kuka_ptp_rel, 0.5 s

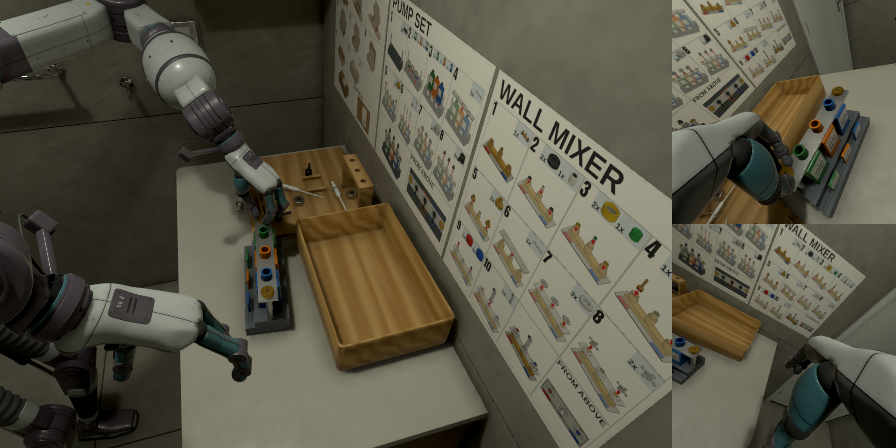R joints 61 61 -17 125 61 -99 38, 612 -354 1210, 1 0 -100, 100 0 1, 119, tips 21 -14 152, 30 130 154, 6 130 154. L joints 115 51 -108 114 62 -49 47, 689 124 1031, -1 0 -100, -88 47 1, 13, tips 23 -42 152, 33 -75 154, 8 -76 153. Torso joints 514. Camera 765 -637 1711, 10 72 -69, 99 -11 2

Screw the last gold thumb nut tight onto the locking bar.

R: PTP_REL {A1 0.18, A2 0.04, A3 0.10, A4 0.15, A5 0.11, A6 -0.15, A7 0.08}
L: PTP_REL {A1 -4.17, A2 -9.43, A3 5.49, A4 0.80, A5 -8.91, A6 -37.13, A7 51.99}
L: GRIP(22.6)
L: SET_thumb({thumb_x -0.5, thumb_y 5.5, thumb_z 0.6})
L: SET_index({index_x 0.3, index_y -4.7, index_z 0.3})
L: SET_middle({middle_x 0.5, middle_y -4.4, middle_z 0.6})
